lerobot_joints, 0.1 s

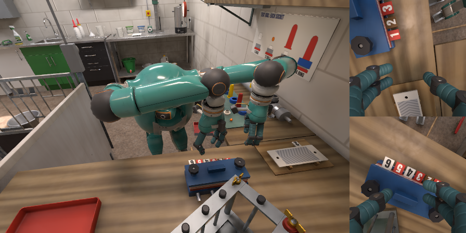R joints 138 35 -74 80 -70 99 148, 485 53 143, 0 2 -100, -33 94 1, 46, tips 0 -32 145, 12 31 146, -12 31 146. L joints 129 77 -72 104 -68 102 -145, 482 212 140, -1 -1 -100, -91 42 0, 46, tips 0 32 146, 12 -31 147, -12 -31 147. Torso joints 355. Base. Camera 814 -145 552, -78 20 -60, 28 96 -5
{"right_j1.pos": 137.5, "right_j2.pos": 34.9, "right_j3.pos": -73.9, "right_j4.pos": 79.8, "right_j5.pos": -70.3, "right_j6.pos": 98.6, "right_j7.pos": 148.0, "right_grip.pos": 36, "right_thumb_x.pos": 0.0, "right_thumb_y.pos": -31.9, "right_thumb_z.pos": 145.4, "right_index_x.pos": 11.5, "right_index_y.pos": 30.7, "right_index_z.pos": 146.4, "right_middle_x.pos": -11.5, "right_middle_y.pos": 30.7, "right_middle_z.pos": 146.4, "left_j1.pos": 128.7, "left_j2.pos": 76.7, "left_j3.pos": -72.0, "left_j4.pos": 104.3, "left_j5.pos": -68.2, "left_j6.pos": 101.7, "left_j7.pos": -145.0, "left_grip.pos": 37, "left_thumb_x.pos": 0.0, "left_thumb_y.pos": 32.4, "left_thumb_z.pos": 145.7, "left_index_x.pos": 11.5, "left_index_y.pos": -30.9, "left_index_z.pos": 146.9, "left_middle_x.pos": -11.5, "left_middle_y.pos": -30.9, "left_middle_z.pos": 146.9, "t1.pos": 354.6, "forward.pos": 0.0, "left.pos": 0.0, "turn_left.pos": 0.0}

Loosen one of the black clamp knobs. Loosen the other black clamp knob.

{"right_j1.pos": 137.5, "right_j2.pos": 34.9, "right_j3.pos": -73.9, "right_j4.pos": 79.7, "right_j5.pos": -70.3, "right_j6.pos": 98.6, "right_j7.pos": 147.9, "right_grip.pos": 36, "right_thumb_x.pos": 0.0, "right_thumb_y.pos": -31.9, "right_thumb_z.pos": 145.4, "right_index_x.pos": 11.5, "right_index_y.pos": 30.7, "right_index_z.pos": 146.4, "right_middle_x.pos": -11.5, "right_middle_y.pos": 30.7, "right_middle_z.pos": 146.4, "left_j1.pos": 128.7, "left_j2.pos": 76.6, "left_j3.pos": -72.1, "left_j4.pos": 104.2, "left_j5.pos": -68.2, "left_j6.pos": 101.7, "left_j7.pos": -145.1, "left_grip.pos": 37, "left_thumb_x.pos": 0.0, "left_thumb_y.pos": 32.0, "left_thumb_z.pos": 146.1, "left_index_x.pos": 11.5, "left_index_y.pos": -31.2, "left_index_z.pos": 146.9, "left_middle_x.pos": -11.5, "left_middle_y.pos": -31.2, "left_middle_z.pos": 146.9, "t1.pos": 354.6, "forward.pos": 1.5, "left.pos": 0.9, "turn_left.pos": -0.4}
